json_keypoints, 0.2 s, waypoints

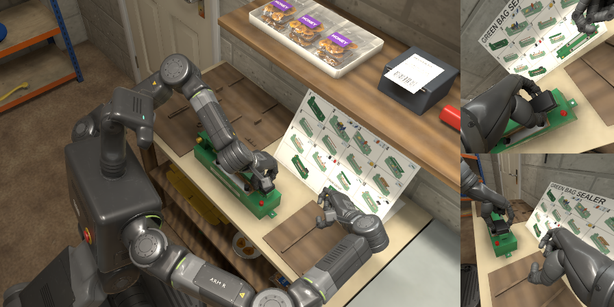R 526 -303 943, -28 44 -85, 64 75 18, 21, tips 16 22 106, 17 72 108, 6 43 74, -10 40 66, -22 39 59. L 462 -127 924, 1 2 -100, -98 -19 -1, 34, tips 15 -19 124, 25 -68 126, 7 -69 125, -10 -43 56, -22 -42 51. Base. Camera -15 -746 2000, 32 55 -77, 86 -51 0
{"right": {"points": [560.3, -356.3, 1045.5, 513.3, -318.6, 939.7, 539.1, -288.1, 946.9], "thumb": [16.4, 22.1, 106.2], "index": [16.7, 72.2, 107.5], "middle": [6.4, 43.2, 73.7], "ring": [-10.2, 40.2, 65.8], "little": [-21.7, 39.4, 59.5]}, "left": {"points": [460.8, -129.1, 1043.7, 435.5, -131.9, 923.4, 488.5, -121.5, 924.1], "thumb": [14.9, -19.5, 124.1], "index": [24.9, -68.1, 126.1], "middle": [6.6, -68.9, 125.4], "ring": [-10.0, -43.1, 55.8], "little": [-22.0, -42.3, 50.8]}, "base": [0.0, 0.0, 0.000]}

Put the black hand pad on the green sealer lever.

{"right": {"points": [560.2, -356.5, 1045.5, 513.4, -318.7, 939.8, 539.1, -288.3, 946.9], "index": [16.2, 71.8, 107.4], "middle": [6.4, 43.8, 73.1], "ring": [-10.2, 40.2, 65.9], "little": [-21.5, 39.5, 59.5]}, "left": {"points": [460.9, -129.4, 1043.4, 435.8, -132.1, 923.0, 488.2, -121.8, 923.7], "thumb": [14.9, -18.4, 124.2], "index": [24.9, -69.1, 126.1], "middle": [6.5, -69.4, 125.9], "ring": [-10.3, -42.5, 56.1], "little": [-21.6, -42.3, 50.7]}, "base": [0.1, 0.0, 0.000]}
